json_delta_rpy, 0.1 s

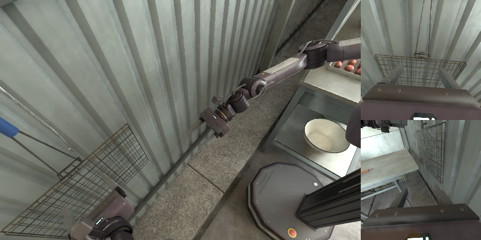R 505 358 1011, 24 91 -34, 95 -29 -10, 70. L 555 703 1171, 96 0 -28, 0 -100 0, 96. Camera 285 608 1616, 43 -38 -82, -75 -66 -9

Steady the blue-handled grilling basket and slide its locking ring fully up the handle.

{"right": {"position": {"x": 1.6, "y": 4.6, "z": -2.3}}, "left": {"position": {"x": 11.7, "y": 0.0, "z": -1.0}}}
